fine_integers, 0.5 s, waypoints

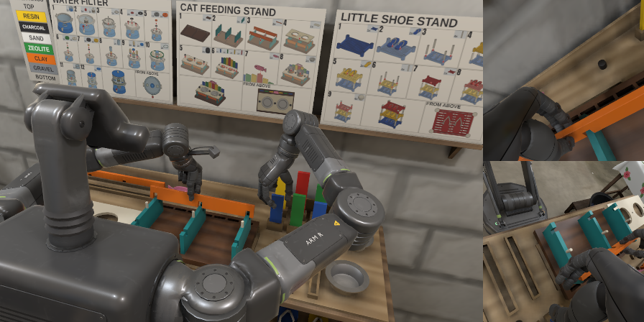R 531 -248 960, 14 -25 -96, -48 83 -29, 28, tips 15 25 125, 24 68 125, 6 68 126, -10 40 66, -21 39 59. L 545 19 911, -19 -3 -98, -98 -7 19, 5, tips 14 -35 124, 23 -55 126, 6 -56 125, -10 -43 56, -22 -42 50. Base. Camera -284 -342 1510, 86 22 -47, 26 -96 3
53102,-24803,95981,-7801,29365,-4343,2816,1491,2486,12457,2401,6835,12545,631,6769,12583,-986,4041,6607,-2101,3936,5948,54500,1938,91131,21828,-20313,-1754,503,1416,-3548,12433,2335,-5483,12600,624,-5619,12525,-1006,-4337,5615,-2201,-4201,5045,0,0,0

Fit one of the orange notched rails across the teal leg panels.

53101,-24806,95980,-7803,29365,-4367,2819,1500,2494,12458,2383,6770,12544,628,6774,12579,-988,4041,6621,-2157,3978,5897,54495,1949,89977,21760,-20349,-1714,0,1672,-5054,11929,2164,-4628,12309,593,-5011,12226,-1036,-4273,5599,-2153,-4162,5073,4,12,-1
